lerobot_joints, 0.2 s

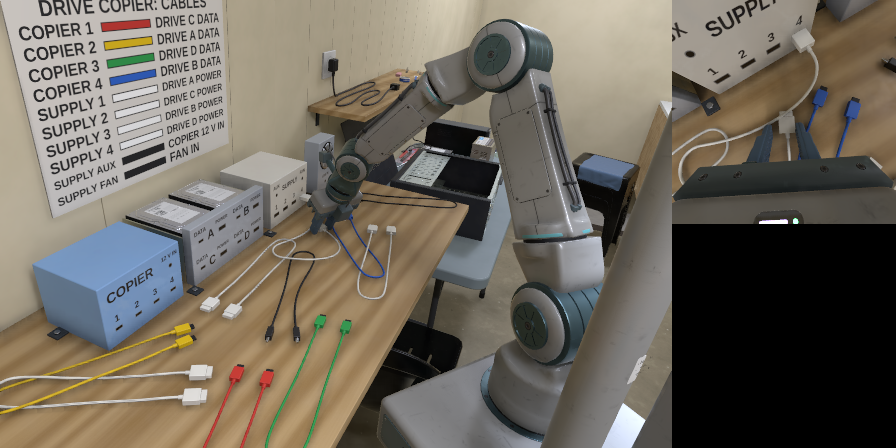R joints 9 29 22 112 -41 17 37, 623 88 15, 46 6 -89, 14 -99 1, 33. Torso joints 580. Base. Camera -248 565 548, 76 -45 -47, -48 -88 6
{"j1.pos": 8.7, "j2.pos": 28.8, "j3.pos": 22.5, "j4.pos": 111.5, "j5.pos": -40.6, "j6.pos": 17.4, "j7.pos": 37.0, "grip.pos": 30, "t1.pos": 579.8, "forward.pos": 0.0, "left.pos": 0.0, "turn_left.pos": 0.0}

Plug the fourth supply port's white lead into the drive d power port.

{"j1.pos": 8.3, "j2.pos": 28.9, "j3.pos": 22.0, "j4.pos": 111.7, "j5.pos": -40.9, "j6.pos": 16.8, "j7.pos": 37.4, "grip.pos": 30, "t1.pos": 579.7, "forward.pos": -0.1, "left.pos": 0.0, "turn_left.pos": 0.0}
